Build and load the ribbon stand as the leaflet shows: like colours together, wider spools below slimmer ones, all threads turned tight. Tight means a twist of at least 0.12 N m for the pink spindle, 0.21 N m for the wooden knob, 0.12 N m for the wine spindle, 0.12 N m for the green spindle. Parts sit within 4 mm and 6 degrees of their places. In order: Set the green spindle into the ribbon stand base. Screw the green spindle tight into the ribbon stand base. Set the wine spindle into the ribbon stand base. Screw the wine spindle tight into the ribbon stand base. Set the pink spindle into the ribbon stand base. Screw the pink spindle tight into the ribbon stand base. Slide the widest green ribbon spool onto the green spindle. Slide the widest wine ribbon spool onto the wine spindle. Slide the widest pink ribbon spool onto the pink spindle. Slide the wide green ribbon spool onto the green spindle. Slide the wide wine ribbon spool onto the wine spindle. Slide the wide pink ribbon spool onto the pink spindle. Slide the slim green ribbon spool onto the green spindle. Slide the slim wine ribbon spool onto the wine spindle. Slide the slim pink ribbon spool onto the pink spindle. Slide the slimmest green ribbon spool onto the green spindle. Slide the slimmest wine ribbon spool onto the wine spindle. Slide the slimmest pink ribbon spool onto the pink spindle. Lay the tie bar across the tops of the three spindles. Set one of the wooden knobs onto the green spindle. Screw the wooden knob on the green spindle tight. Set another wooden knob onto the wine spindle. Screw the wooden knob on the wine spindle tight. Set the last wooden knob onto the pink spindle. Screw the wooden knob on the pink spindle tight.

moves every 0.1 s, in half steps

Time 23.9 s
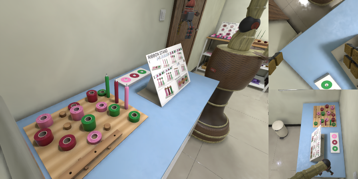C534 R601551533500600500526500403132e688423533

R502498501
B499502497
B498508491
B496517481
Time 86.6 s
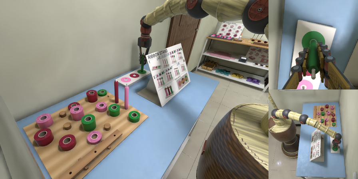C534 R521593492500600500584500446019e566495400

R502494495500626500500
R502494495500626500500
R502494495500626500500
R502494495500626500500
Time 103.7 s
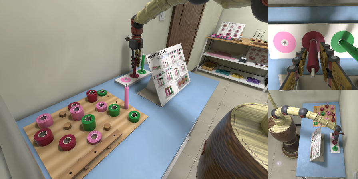C534 R506592474500600500554500584030e558484390

R503494496500376500500
R503496496500374500500
R502498495500374500500
R500496496501374502500
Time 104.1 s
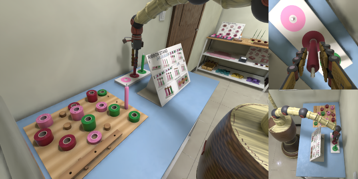C534 R506592474500600500469500595030e558484390

R501496497501374502500
R501494497500372500500
R501496497500372500500
R501496497500374500500
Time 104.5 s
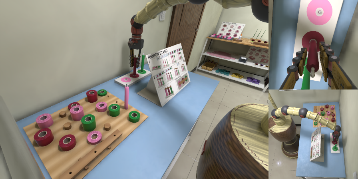C534 R506592474500600500406500534030e558484390

R503496496500374500500
R501494497500374500500
R501494497500374500500
R501496497500374500500
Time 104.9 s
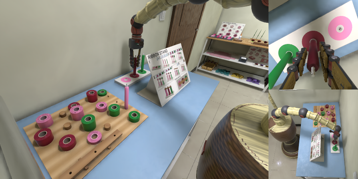C534 R506591474500600500414500449030e558484390

R503498496500374500500
R501496497500374500500
R501496497500374500500
R500496496500374500500
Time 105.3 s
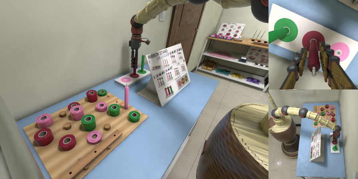C534 R506591474500600500486500401030e558484390

R502496495500374500500
R500496496500374500500
R501496497500374500500
R501496497500372500500
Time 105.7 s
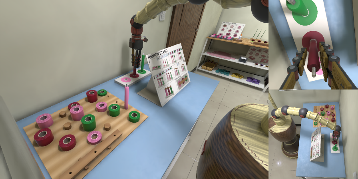C534 R506592474500600500569500427030e558484390

R503496496498372501500
R503496496498374501482
R503496496501374502500
R501496497501382502500
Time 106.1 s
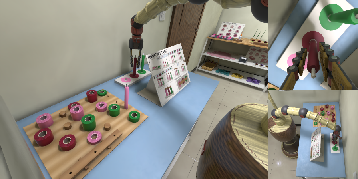C534 R506592474500600500600500508030e558484390

R500496496500424500500
R501496497500470500500
R501496497
hold
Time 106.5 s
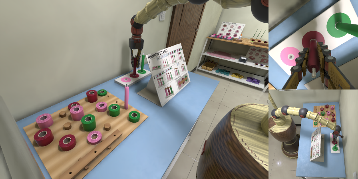C534 R506592474500600500595500531019e558484390

R501496497500500500500
Re496524502
R503496496500500500490
hold
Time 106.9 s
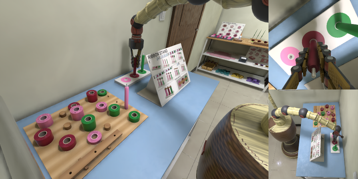C534 R506592474500600500595500531019e558484390

hold
R501496497500550500500
R501496497500600500500
R501496497500624500500
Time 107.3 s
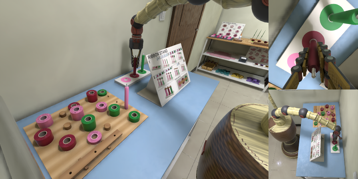C534 R506592474500600500599500487019e558484390

R501496497502626499500
R501496497502626499500
R503496496500626500500
R501496497500626500500
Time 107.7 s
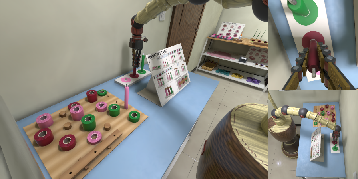C534 R506592474500600500552500415019e558484390

R500496496500626500500
R500496496500626500500
R500496496500628500500
R501496497500628500500
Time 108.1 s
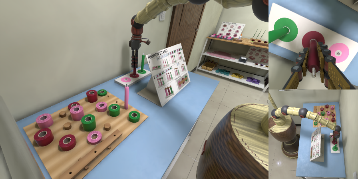C534 R506592474500600500466500406019e558484390

R501496497500626500500
R501496497500626500500
R501496497500626500500
R501496497500626500500
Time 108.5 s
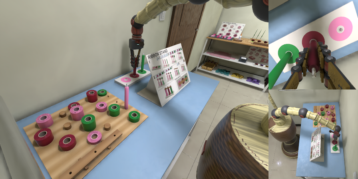C534 R506592474500600500406500467019e558484390

R501496497500626500500
R501496497500628500500
R501496497500628500500
R501496497500626500500
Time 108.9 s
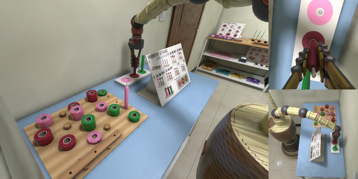C534 R506592474500600500416500554019e558484390

R501496497500626500500
R501496497499626498500
R501496497499626498500
R501496497500626500500
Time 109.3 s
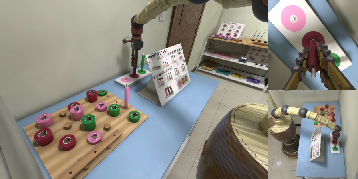C534 R506592474500600500488500599019e558484390

R501496497500628500511
R501496497500628500500
R501496497500618500500
R501496497500576500500
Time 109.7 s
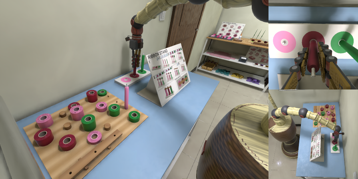C534 R506592474500600500567500574026e558484390

hold
R503496496500506500500
Re493528504
hold
